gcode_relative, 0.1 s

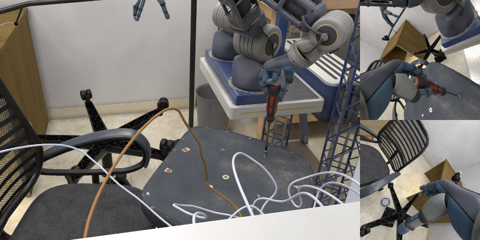R 521 8 951, 0 0 -100, 100 0 0, 81, tips 13 -10 103, 18 89 104, 3 90 105, -11 90 102. L 259 426 866, 3 -3 -100, -63 78 -5, 21, tips 13 -21 104, 20 -53 105, 6 -55 105, -8 -36 47. Camera 650 1224 1289, -16 -84 -51, -98 18 1

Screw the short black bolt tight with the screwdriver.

T2 G91 G1 X0.2 Y-0.1 Z-0.3 A0.0 B0.1 C12.6 S5.3
